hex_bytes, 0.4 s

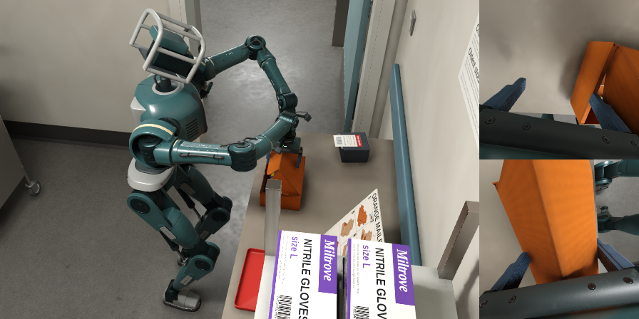R 135 1277 1384, -6 100 1, -98 -6 17, 105. L 160 1332 1553, -2 99 -15, -20 -15 -97, 110. Base. Camera 1410, -2 67 74, 100 3 0

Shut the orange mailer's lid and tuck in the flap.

8017FE7FB80580580E17C800800800800800800000800800800
